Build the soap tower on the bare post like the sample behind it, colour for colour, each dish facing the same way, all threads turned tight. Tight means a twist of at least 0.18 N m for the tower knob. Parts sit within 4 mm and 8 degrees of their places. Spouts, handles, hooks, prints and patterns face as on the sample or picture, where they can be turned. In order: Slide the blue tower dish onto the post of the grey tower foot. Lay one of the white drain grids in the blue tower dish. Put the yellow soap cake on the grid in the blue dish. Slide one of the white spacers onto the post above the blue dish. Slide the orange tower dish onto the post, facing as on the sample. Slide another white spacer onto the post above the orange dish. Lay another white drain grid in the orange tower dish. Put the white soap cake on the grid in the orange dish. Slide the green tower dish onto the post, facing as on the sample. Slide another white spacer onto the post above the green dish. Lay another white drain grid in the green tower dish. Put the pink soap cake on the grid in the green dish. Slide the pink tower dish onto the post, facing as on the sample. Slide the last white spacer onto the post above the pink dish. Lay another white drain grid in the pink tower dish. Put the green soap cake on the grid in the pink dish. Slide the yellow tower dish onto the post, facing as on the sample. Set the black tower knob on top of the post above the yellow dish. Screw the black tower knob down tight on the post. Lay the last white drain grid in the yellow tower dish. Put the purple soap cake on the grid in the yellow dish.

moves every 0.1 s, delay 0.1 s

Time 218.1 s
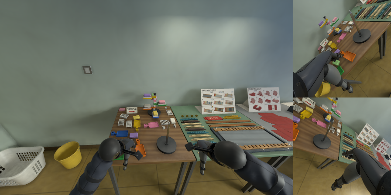C527 R563618322500600500525500597096t515488623i521606624m504606625r487607622l472604602e621596255 L478629332500600500475500403096t515512623i521394624m504394625r487393622l472396602e426636273 E514527

hold
B503500500
B512500501
B523500501
B535500502
B545500503
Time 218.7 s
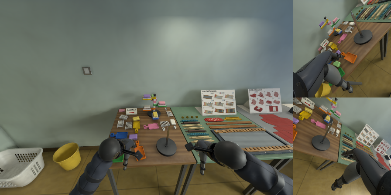C527 R563618322500600500525500597096t515488623i521606624m504606625r487607622l472604602e621596253 L478629332500600500475500403096t515512623i521394624m504394625r487393622l472396602e426636271 E514527

B553500503
B559500503
B564500504
B567500505
B567500504
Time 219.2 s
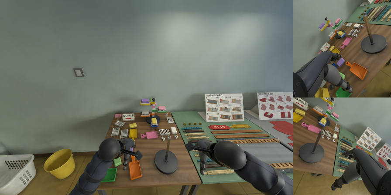C527 R563618322500600500525500597096t515488623i521606624m504606625r487607622l472604602e621596251 L478629332500600500475500403096t515512623i521394624m504394625r487393622l472396602e425636269 E514527

B564500504
B560500504
B554500503
B546500502
B536500502
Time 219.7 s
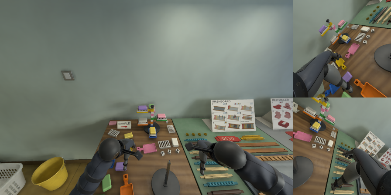C527 R563619322500600500525500597096t515488623i521606624m504606625r487607622l472604602e621596254 L478629332500600500475500403096t515512623i521394624m504394625r487393622l472396602e426636272 E514527

B525500502
B513500501
hold
hold
hold
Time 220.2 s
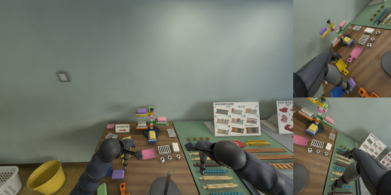C527 R563618322500600500525500597096t515488623i521606624m504606625r487607622l472604602e622596256 L478629332500600500475500403096t515512623i521394624m504394625r487393622l472396602e426636273 E514527

hold
hold
hold
hold
hold
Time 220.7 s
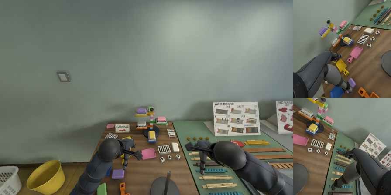C527 R563619322500600500525500597096t515488623i521606624m504606625r487607622l472604602e621596255 L478629332500600500475500403096t515512623i521394624m504394625r487393622l472396602e426636273 E514527

E501509
E504533
E508565
E511591
E512601
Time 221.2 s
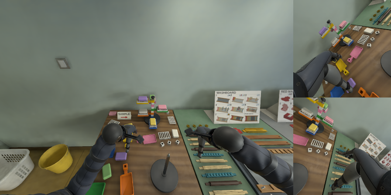C539 R566614322500600500527500596096t515488623i521606624m504606625r487607622l472604602e622591253 L480625334500600500473500404096t515512623i521394624m504394625r487393622l472396602e427631276 E516539

E510588
E507558
hold
hold
hold
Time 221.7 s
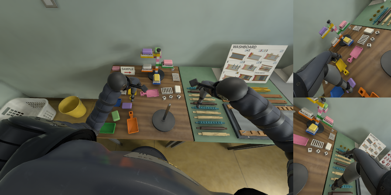C557 R569608323500600500531500595096t515488623i521606624m504606625r487607622l472604602e623585252 L485619338500600500469500405096t515512623i521394624m504394625r487393622l472396602e429626283 E518557

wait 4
Lr500502500
Li501500500m501500500r500520501l501508504
Li502500500r501552487l503537506
Li502500500m502500500r502562457l507561486
Lr502541447l506553460
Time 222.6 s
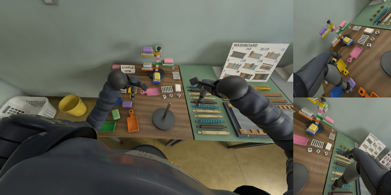C557 R569608323500600500531500595096t515488623i521606624m504606625r487607622l472604602e623585252 L485619338500600500469500405096t515512623i523395624m506394625r489456594l476449600e429626283 E518557

Ll505526456
Lr501501488l500504474
Lr500500498l500500492
R501500500 L499501501t500496501i500507501m500504500r500500497l500499495
R509498500500499500500 L492504505500499498500t500488501i500515501m500512500
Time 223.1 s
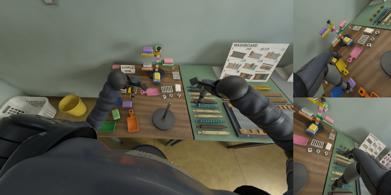C557 R570608323500600500531500595096t515488623i521606624m504606625r487607622l472604602e623585252 L484619339500600500469500405096t515510624i523399625m506396625r490460568l479461562e429625283 E518557

R520496501500498500500 L483508511499498496500i501514501m500512500
R535492500500497500500 L471513520498497494500t500487500i501511500m500512500
R547490499500495500500 L460518528498496492500t500488500i500511500m500512500
R554488494500494500500 L453522530498495490500t500487500i500511500m500512500
R556486488500494500500 L448524529497495490500t500487500i500511500m500512500
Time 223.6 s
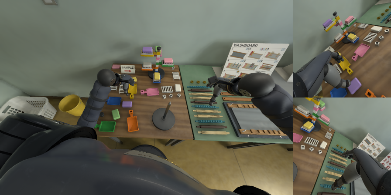C557 R592603321500600500523501597096t515488623i521606624m504606625r487607622l472604602e632577237 L466628351515599496476500403056t515489624i524420626m506417625r490460566l479461560e418625274 E518557

R554485480500493500500 L445525524498495489500t500489500i500505500m500512500
R551486473500493500500 L442526517498494489500t500497500i500506500m500505500e486498476
R546486466501494500500 L440527508498494489500t500498500m500504500
R541486460501494500500 L440526501499494489500t500501500i500501500m500501500
R534487457500494500500 L441526493499494489500t500493499i500503499m500505499r500500499l500500499
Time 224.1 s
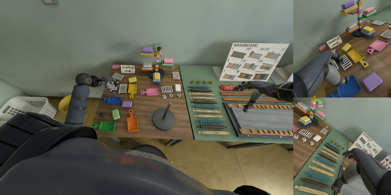C557 R617596304500600500511500599096t515488623i521606624m504606625r487607622l472604602e636556206 L435642357535593495486500401042t515482624i524426626m506426625r490460566l479461560e409623262 E518557

R528488458500495500500 L442525487499494489500t500498500i500500499m500501500
R520491468500496500500e485458462 L445524484499495490500t500495499i500503499m500503499
R513495479e489478477 L451522484499495491500t500501500i500499500m500499500
R507498490e494490490 L464516488499496494500i500499501r500500501
Re498496497 L478510492500498496500
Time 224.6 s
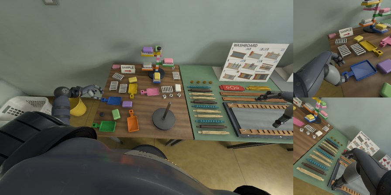C557 R625592292500600501506499600096t515488623i521606624m504606625r487607622l472604602e631537188 L412652350550587497494500400037t515479624i524427625m506428625r490460566l478460559e406621252 E518557

L490505496
L497501499
hold
hold
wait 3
L504507501
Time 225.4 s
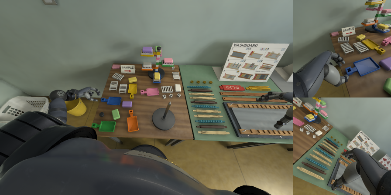C557 R625592292500600500506500600096t515488623i521606624m504606625r487607622l472604602e630537188 L409653349551586497494501400038t515480624i524427626m506427625r490460566l478460559e405620252 E518557

L508514501499500500500
L510518501
L510518500
L509516500
L507512500
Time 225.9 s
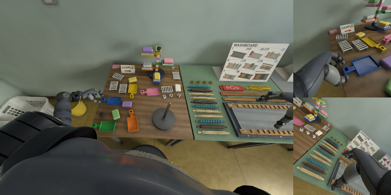C557 R625592292500600500506500600096t515488623i521606624m504606625r487607622l472604602e630537188 L414661349551586497494500400038t515480624i524427626m506427625r490460566l478460559e409623252 E518557

L504506500
hold
L500500500
Lt500497501i500505500m500503501
Lt500489501i500513500m500511501
Lt500489500i500513499m500511500
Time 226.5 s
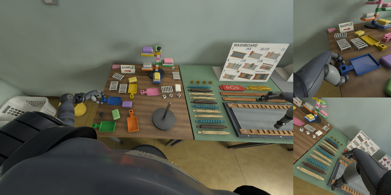C557 R625592292500600500506500600096t515488623i521606624m504606625r487607622l472604602e630537188 L415663350551586497494500400035t515478624i524429626m506428625r490460566l478460559e410623252 E518557

Lt500489500i500507500m500506500
Lt500498499m500501499
Lt501487496i498508498m500506498r500500498l501500499
Lt502476491i497514495m499512495r500500497l501500497
Lt503469488i497517494m499515494
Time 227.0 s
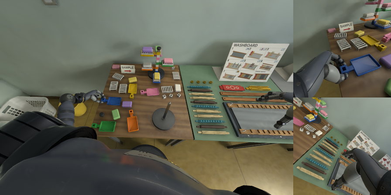C557 R625592292500600500506500600096t515488623i521606624m504606625r487607622l472604602e630537188 L415663350551586497494500400021t515472625i524437626m506436625r490460565l479460558e410623252 E518557

Lr500500497l501500497
Lt504469488i498517494r500500497
Ll500500498
Lr500500497l500500498
hold
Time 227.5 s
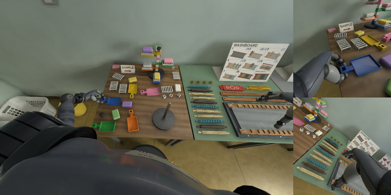C557 R625592292500600500506500600096t515488623i521606624m504606625r487607622l472604602e630537188 L415663350551586497494500400020t515472624i524437626m506436625r490460561l479460554e410623252 E518557

L500499500r500499497l500499498
L500489500
L502477499e498498499
L508466498500503500500r500499498l500499498e495497500
L517461495500507500500
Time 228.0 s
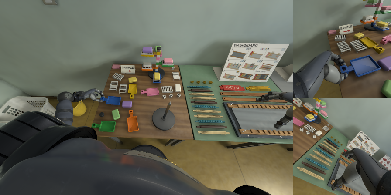C557 R625592292500600500506500600096t515488623i521606624m504606625r487607622l472604602e630537188 L417654349551586496493500400020t515472624i524437626m506436625r490459558l478459552e409622251 E518557

L530462491500513500500
L542465488500518499500t504470489r499498499
L549466486500521499500
L552465486500522499500
L553465485500522499500
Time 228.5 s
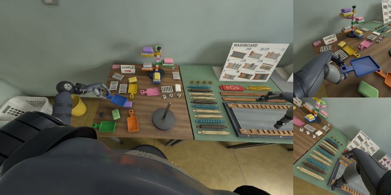C557 R625592292500600500506500600096t515488623i521606624m504606625r487607622l472604602e630537188 L441633341546586478458500409020t515472625i524437626m506436625r490457556l478458551e404620255 E518557

L552464485500521500500e498497527
L552464485500521500500
L553464486500522499500
L553464485499522499500
L553464485499521499500
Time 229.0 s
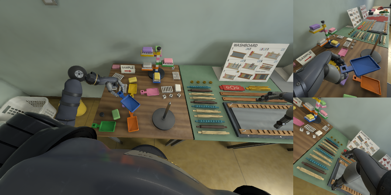C557 R625592292500600500506500600096t515488623i521606624m504606625r487607622l472604602e630537188 L466616333535586463429500430020t515472625i524437626m506436625r490457556l478458551e404617274 E518557

L553464485500521499500
L554464485500522499500t504471489i497516494m500513494e518486555
L555467485500522499500e526484556
L556470484499522499500e530480555
L559475483499523499500e542482551
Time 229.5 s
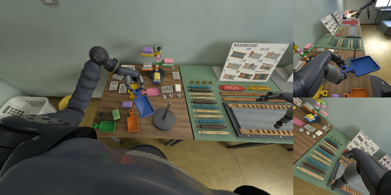C557 R625592292500600500506500600096t515488623i521606624m504606625r487607622l472604602e630537188 L494599324518586452407499464020t515472625i524437626m507437625r490457556l478458551e415609302 E518557

L561479483500524499500e549481546
L562486482500524499500e554481538
L560492482500523499500t504470489i497517494
L551500484500520499500
L539508488500515499500
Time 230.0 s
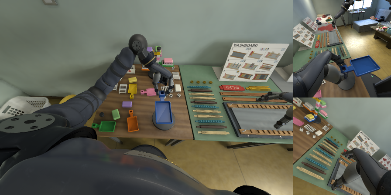C557 R625593292500600500506500600096t515488623i521606624m504606625r487607622l472604602e630537188 L523593314496586449400499506020t515472625i524437626m507437625r490457556l478458551e443601320 E518557

L523515493500509499500
L510517497
L502512499
hold
hold
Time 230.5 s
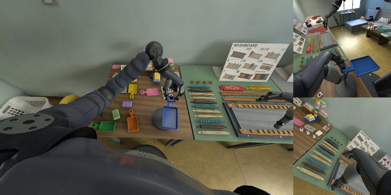C557 R625592292500600500506500600096t515488623i521606624m504606625r487607622l472604602e631537188 L530599312493586449401500514020t515472625i524437626m507437625r490457556l478458551e449603319 E518557

hold
L501502501497500501500
L502506502495500501500
L502511501496500501500
L501514500498500501500
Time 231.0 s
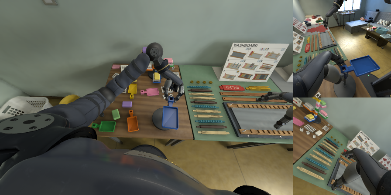C557 R625593292500600500506500600096t515488623i521606624m504606625r487607622l472604602e630537188 L531602313492583445401499514020t515472625i524437626m507437625r490457556l478458551e449604318 E518557

L500516500499500500500
L500519500
L499529500
L499539500
L500545500
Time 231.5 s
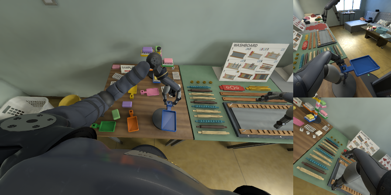C557 R625593292500600500506500600096t515488623i521606624m504606625r487607622l472604602e630537188 L530618313492583445401499514020t515472625i524437626m507437625r490457556l478458551e446609313 E518557

L500547500
L500548500
L500548500
L500548500
L500546500
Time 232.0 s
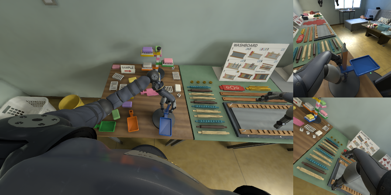C557 R625593292500600500506500600096t515488623i521606624m504606625r487607622l472604602e630537188 L531641313492583444401499514020t515472625i524437626m507437625r490457556l478458551e444615306 E518557

L500539500
L500530500
L500520500
L499514499
L500507500
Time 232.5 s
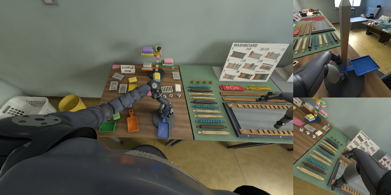C557 R625593292500600500506500600096t515488623i521606624m504606625r487607622l472604602e630537188 L530657313492583445401499514020t515472625i524437626m507437625r490457556l478458551e445618302 E518557

L500502500
hold
hold
Lt502484496i499509497m499506498
Lt501500500i500501500m500501500
Lt500501500i500498500m500499500
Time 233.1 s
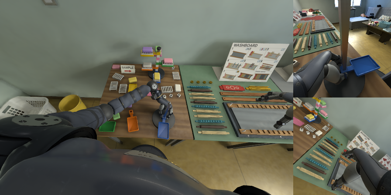C557 R625593292500600500506500600096t515488623i521606624m504606625r487607622l472604602e630537188 L531657313492583445401499514021t516473625i524437626m506437625r490457556l478458551e445618302 E518557

Lt500502500i500497500m500497500
Lt500503500i500496500m500496500
Lt500504500i500494500m500495500r500501502l500501501
Lt500502500i500496500m500497500r501503503l501503503
Lt500500499r500502506l501502505
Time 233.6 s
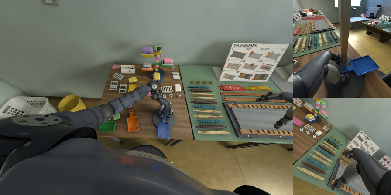C557 R625593292500600500506500600096t515488623i521606624m504606625r487607622l472604602e630537188 L531657313492583445401499514031t516477625i524431626m507431625r490458557l478459551e445618302 E518557

Li500501499r500501504
Lt500499500
L500495503t499503500i500497499m500496500r500500502l500499503
L500486510r500500502
L495479519501499500500t500508500i500491500m500492500r500500502
